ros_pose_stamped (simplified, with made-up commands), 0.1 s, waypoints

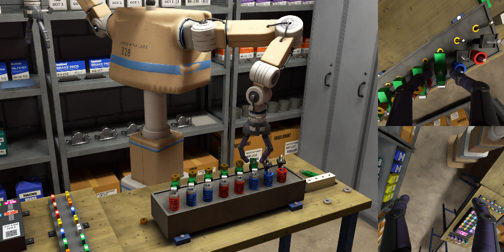R 312 -354 1334, 0 0 -100, 0 100 0, 126, tips 0 -74 146, 0 74 147. L 66 538 991, 0 0 -100, -56 83 0, 35, tips 0 26 146, 0 -26 146. Base. Camera 1167 1137 1582, -73 -59 -35, -63 78 0
right_pose: {position: {x: 0.3116, y: -0.3539, z: 1.3340}, orientation: {x: -0.001, y: -1.000, z: 0.001, w: 0.001}}
right_gripper: {position: 0.1261}
right_thumb: {thumb_x: 0.0000, thumb_y: -0.0744, thumb_z: 0.1461}
right_index: {index_x: 0.0000, index_y: 0.0736, index_z: 0.1467}
left_pose: {position: {x: 0.0665, y: 0.5379, z: 0.9908}, orientation: {x: 0.293, y: -0.956, z: 0.001, w: 0.000}}
left_gripper: {position: 0.0348}
left_thumb: {thumb_x: 0.0000, thumb_y: 0.0259, thumb_z: 0.1458}
left_index: {index_x: 0.0000, index_y: -0.0255, index_z: 0.1462}
base: {forward: 0.0000, left: 0.0000, turn_left: 0.000}

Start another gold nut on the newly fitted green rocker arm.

right_pose: {position: {x: 0.3113, y: -0.3543, z: 1.3341}, orientation: {x: -0.001, y: -1.000, z: 0.000, w: 0.000}}
left_pose: {position: {x: 0.0701, y: 0.5368, z: 1.0272}, orientation: {x: 0.295, y: -0.956, z: 0.001, w: 0.000}}
left_gripper: {position: 0.0356}
left_thumb: {thumb_x: 0.0000, thumb_y: 0.0260, thumb_z: 0.1458}
left_index: {index_x: 0.0000, index_y: -0.0254, index_z: 0.1462}
